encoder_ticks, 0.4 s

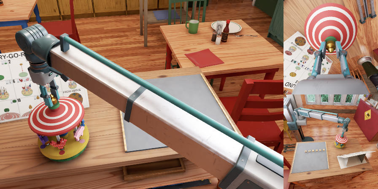R joints 43 102 243 243 0 -102 167, 724 -633 1098, 0 0 -100, 51 86 0, 27. Torso joints 643. Base. Camera 526 73 1649, -13 -77 -63, -98 18 -1
2539,3206,243,243,2047,889,3950,27,643,0,0,2048

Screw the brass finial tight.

2539,3206,243,243,2047,889,3950,42,643,0,0,2048
